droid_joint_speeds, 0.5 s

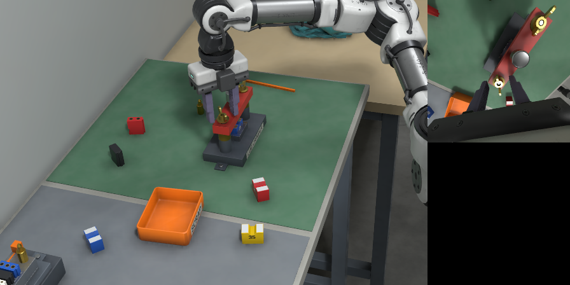R joints 65 109 -75 102 -68 100 -98, 699 -87 118, 0 0 -100, -66 -75 0, 43. Torso joints 543. Base. Camera 167 994 932, 37 -71 -59, -91 -40 -8

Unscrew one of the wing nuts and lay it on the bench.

[0.01, 0.00, 0.01, 0.01, 0.00, 0.00, 0.00, 0.97, 0.000, 0.000, 0.000, 0.000]
